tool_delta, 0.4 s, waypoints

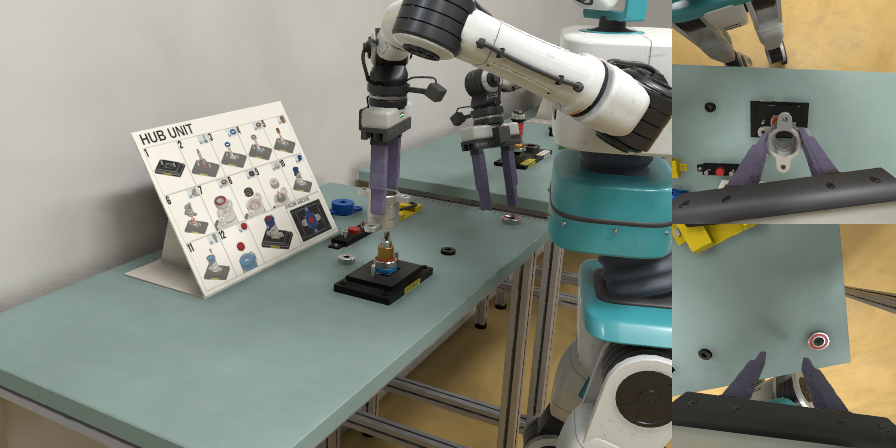R 357 469 1599, 16 95 -28, 85 1 53, 66. L 89 378 1279, 0 100 -1, -37 0 -93, 54. Base. Camera 531, 1 31 95, 100 -2 0

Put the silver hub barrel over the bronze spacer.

R527565517494495489500 L502486506501500501490 B500500500
